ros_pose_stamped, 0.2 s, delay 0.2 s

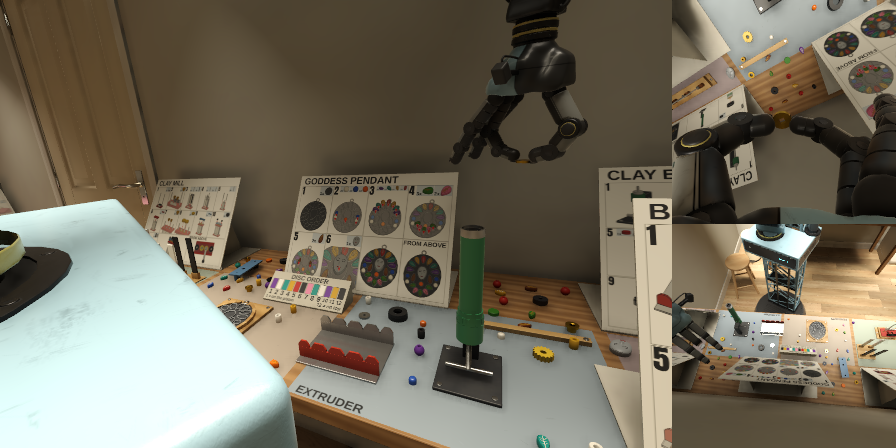R 742 69 1080, 7 5 -100, 9 99 5, 16, tips 0 -23 158, 30 111 168, 0 16 160, -30 110 167. Camera 153 -163 1141, 59 77 -26, 78 -62 -8
pose: {position: {x: 0.7419, y: 0.0694, z: 1.0802}, orientation: {x: 0.047, y: 0.998, z: 0.025, w: 0.032}}
gripper: {position: 0.0157}
thumb: {thumb_x: 0.0000, thumb_y: -0.0226, thumb_z: 0.1578}
index: {index_x: 0.0303, index_y: 0.1107, index_z: 0.1677}
middle: {middle_x: 0.0000, middle_y: 0.0163, middle_z: 0.1599}
ring: {ring_x: -0.0303, ring_y: 0.1100, ring_z: 0.1673}

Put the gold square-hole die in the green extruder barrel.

pose: {position: {x: 0.6290, y: 0.0540, z: 1.0674}, orientation: {x: 0.318, y: 0.948, z: 0.014, w: 0.032}}
gripper: {position: 0.0121}
thumb: {thumb_x: 0.0000, thumb_y: -0.0216, thumb_z: 0.1576}
index: {index_x: 0.0303, index_y: 0.1106, index_z: 0.1677}
middle: {middle_x: 0.0000, middle_y: 0.0138, middle_z: 0.1586}
